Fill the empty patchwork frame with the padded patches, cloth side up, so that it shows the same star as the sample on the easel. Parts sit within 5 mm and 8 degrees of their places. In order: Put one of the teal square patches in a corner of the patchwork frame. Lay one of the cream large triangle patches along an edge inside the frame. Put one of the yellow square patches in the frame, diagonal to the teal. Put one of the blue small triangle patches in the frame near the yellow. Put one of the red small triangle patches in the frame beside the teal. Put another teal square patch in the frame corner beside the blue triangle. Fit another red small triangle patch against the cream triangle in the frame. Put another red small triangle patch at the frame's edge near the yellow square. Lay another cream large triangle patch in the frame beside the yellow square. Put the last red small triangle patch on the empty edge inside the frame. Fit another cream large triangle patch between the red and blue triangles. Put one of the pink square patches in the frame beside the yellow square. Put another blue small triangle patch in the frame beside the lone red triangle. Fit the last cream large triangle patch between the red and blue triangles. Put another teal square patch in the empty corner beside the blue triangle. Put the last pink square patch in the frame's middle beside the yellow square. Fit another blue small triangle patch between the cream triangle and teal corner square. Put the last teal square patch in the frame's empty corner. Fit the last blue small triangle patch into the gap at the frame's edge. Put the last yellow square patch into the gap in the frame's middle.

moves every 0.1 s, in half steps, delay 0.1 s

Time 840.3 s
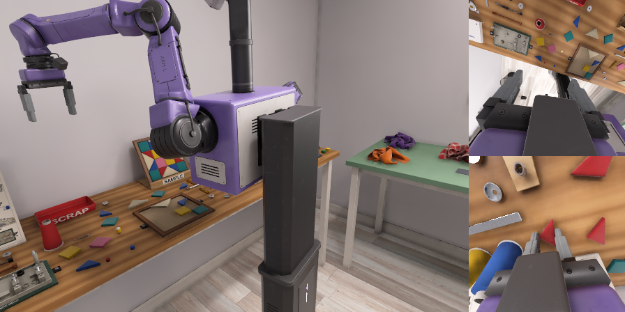C519 R499643613500600500422500437033e562543581 L371535449500600500561500579094e455478443

R500500500500500500504
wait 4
R498486499
R499468497501500498500
R497442492
R494418486
R491392475500496500500
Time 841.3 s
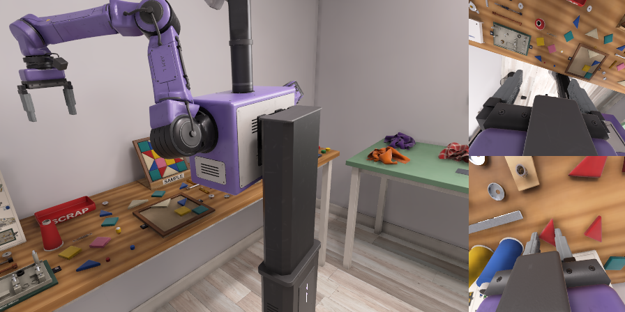C519 R498639613500600500422500437033e564542580 L371535449500600500561500579094e455478443

R484378465500490500500
R475394440500466500500
R466422417498442499500
R459456402499422497500
R457478401499412497500
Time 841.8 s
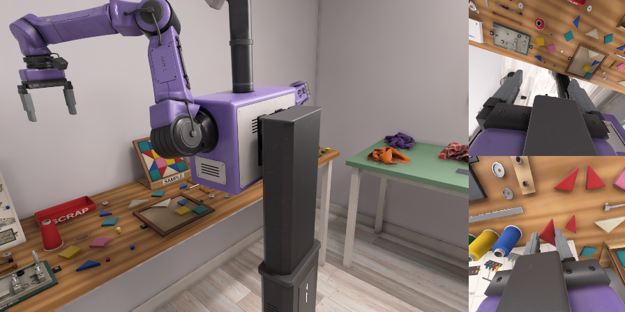C519 R495619604500600501432500427033e571542577 L371535449500600500561500579094e455478443

R458492404498406499500
R462498408498406499500
R465500412497406501500e474492511
R466500414499406502500e469490511
R466500419499406502500
